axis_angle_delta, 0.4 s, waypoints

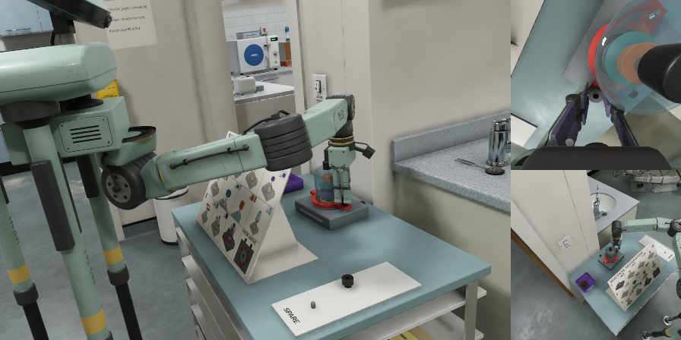R 754 111 87, 0 0 -100, 62 79 0, 24. Base. Camera 370 -918 547, 13 94 -32, 98 -18 -12

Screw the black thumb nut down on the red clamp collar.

position: 0.1 0.1 0.0; rotation: 0.00 0.00 -1.00 51.7; gripper: 3.4
base: 0.0 0.0 0.0
